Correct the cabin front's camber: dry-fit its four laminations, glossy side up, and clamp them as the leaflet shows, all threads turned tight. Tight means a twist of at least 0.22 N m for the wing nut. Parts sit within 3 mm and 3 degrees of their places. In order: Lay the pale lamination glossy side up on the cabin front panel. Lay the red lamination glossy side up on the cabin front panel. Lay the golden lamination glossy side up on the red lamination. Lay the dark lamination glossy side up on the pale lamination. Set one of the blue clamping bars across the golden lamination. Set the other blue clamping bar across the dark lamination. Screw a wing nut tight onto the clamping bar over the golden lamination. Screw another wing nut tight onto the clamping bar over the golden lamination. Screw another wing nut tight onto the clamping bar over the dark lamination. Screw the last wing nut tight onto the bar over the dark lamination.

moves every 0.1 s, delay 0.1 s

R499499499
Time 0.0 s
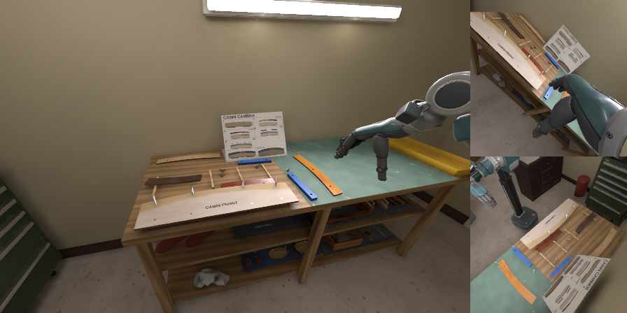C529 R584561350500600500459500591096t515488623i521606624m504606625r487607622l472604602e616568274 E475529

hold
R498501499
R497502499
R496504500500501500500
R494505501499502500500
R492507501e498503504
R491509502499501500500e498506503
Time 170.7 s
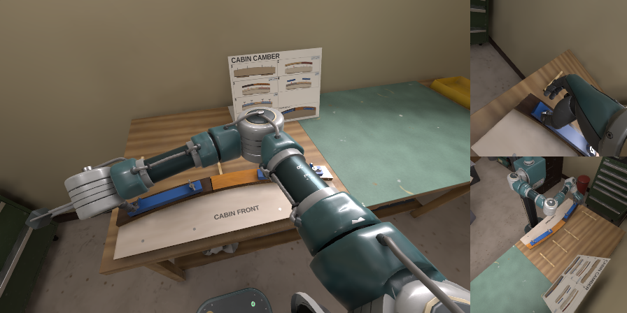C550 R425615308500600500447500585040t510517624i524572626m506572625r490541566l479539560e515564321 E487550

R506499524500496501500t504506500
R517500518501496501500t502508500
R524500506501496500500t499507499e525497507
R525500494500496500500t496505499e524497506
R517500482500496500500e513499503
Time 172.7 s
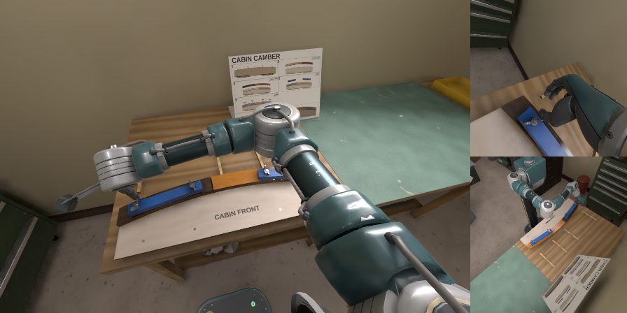C550 R425616315500600500428500570031t517526624i524572626m506572625r490541566l479539560e524563323 E487550

R508500498500491500500t496496500
R511500494500489500500t497495500
R511500489500489500500t498494501
R508500484500489500500t499494501
R504500481500488500500t500494501
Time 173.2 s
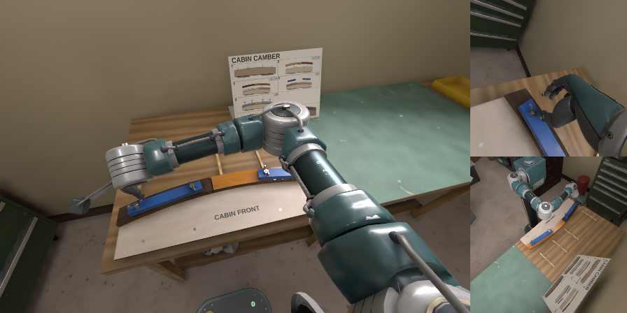C550 R429616313500600500419500559033t513524624i524572626m506572625r490541566l479539560e529563324 E487550

R498500481500488500500t501495501
R494500483500489500500t503496501
R491500485500489500500
R490500489500489500500t505499500e495496500
R493500492t507500500
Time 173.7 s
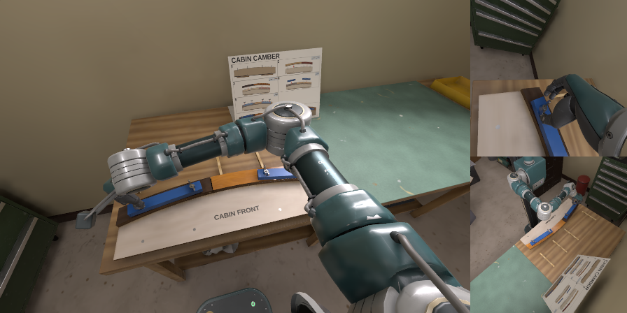C550 R428616305500600500409500542039t509519625i524572626m506572625r490541566l479539560e529563324 E487550

Rt509502500
Rt511505500
Rt512505500
Rt513506500
Rt514505500i500502500m500502501
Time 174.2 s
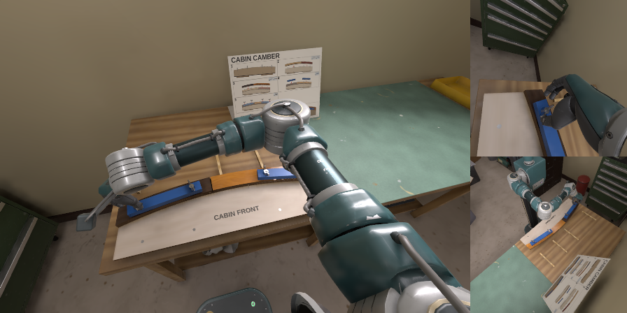C550 R427616304500600500407500536040t509517624i524572626m506572625r490541566l479539560e528562324 E487550

R500499499t514500500i500507500m500507501
R505498503t515493500i500513500m500513500
R508494506t514488500i500514500m500514500
R508489507500500500500t511488499
R506482506t497493500m500504500
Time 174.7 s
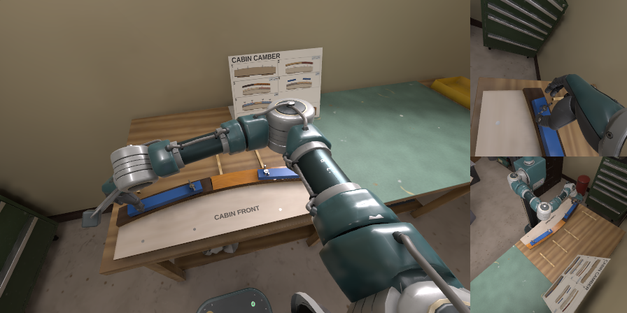C550 R429615306500600500407500536058t523511625i524584626m506584626r490541566l479539560e531561324 E487550

R503474503t491498500
R500464497t490501500
R499456491e497474501
R500454480500500500500e493470499
R501456467e490471498
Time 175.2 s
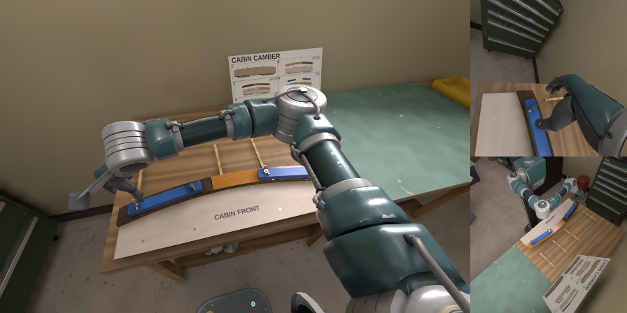C550 R431600306500600500407500536068t516505624i524588626m506588626r490541566l479539560e533553325 E487550

R501467458e486477497
R501481455
R500493466
R500498483
R500500496
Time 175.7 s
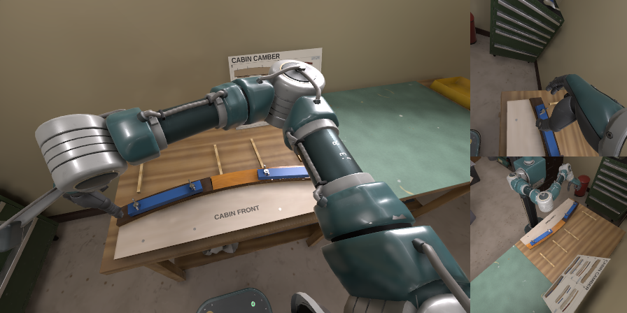C550 R432586289500600500407500536068t515505624i524588626m506588626r490541566l479539560e526542324 E487550

hold
hold
hold
hold
hold
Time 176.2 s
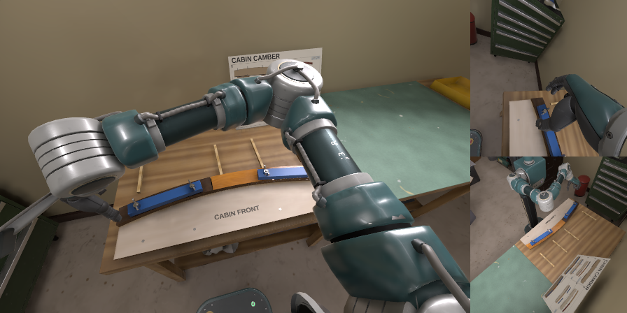C550 R432586288500600500407500536068t515505624i524588626m506588626r490541566l479539560e526542324 E487550

hold
hold
hold
hold
hold
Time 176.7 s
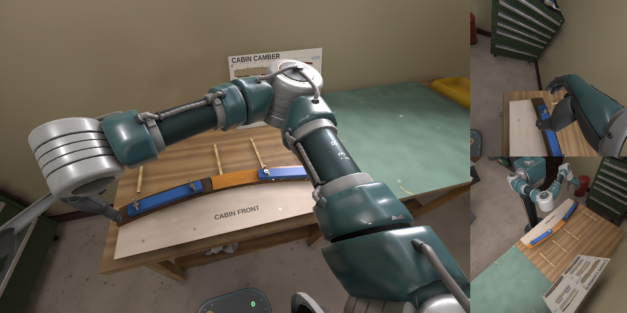C550 R432586288500600500407500536068t515505624i524588626m506588626r490541566l479539560e526542324 E487550

done
